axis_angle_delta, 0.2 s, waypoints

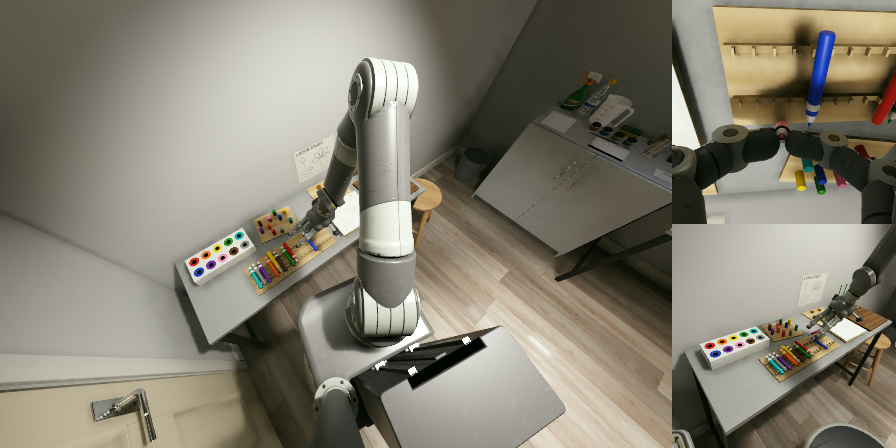R 511 5 848, 24 18 -95, -25 96 12, 4, tips 0 -16 158, 30 111 168, 0 11 160, -30 111 168. Base. Camera 3 130 1703, 48 -21 -85, -40 -92 0

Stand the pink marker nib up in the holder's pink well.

position: 3.5 0.8 2.5; rotation: -0.48 0.88 0.08 6.8; gripper: 0.0; thumb: 0.0 0.3 -0.2; index: 0.0 0.1 -0.1; middle: 0.0 -0.5 -0.3; ring: 0.0 -0.4 0.3
base: -0.1 0.0 0.0
